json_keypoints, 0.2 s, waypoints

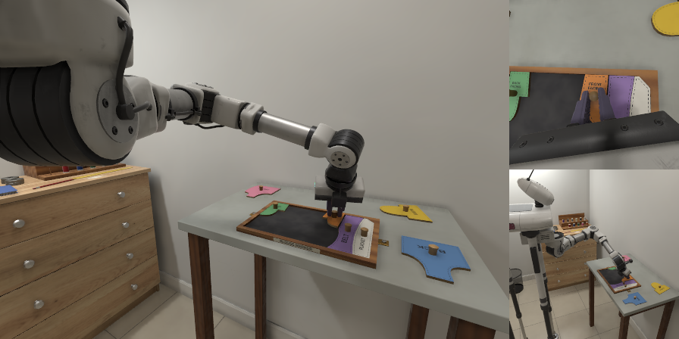R 769 -107 34, 49 21 -84, 39 -92 0, 16. Base. Camera 168 -293 282, 77 60 -21, 61 -79 -1
{"arm": {"points": [709.4, -132.3, 135.1, 761.7, -90.9, 33.8, 775.6, -123.8, 33.9]}, "base": [0.0, 0.0, 0.000]}

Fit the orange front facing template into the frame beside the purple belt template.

{"arm": {"points": [711.4, -133.7, 130.3, 767.2, -100.1, 29.0, 774.8, -118.6, 29.0]}, "base": [-0.5, 0.2, 0.000]}
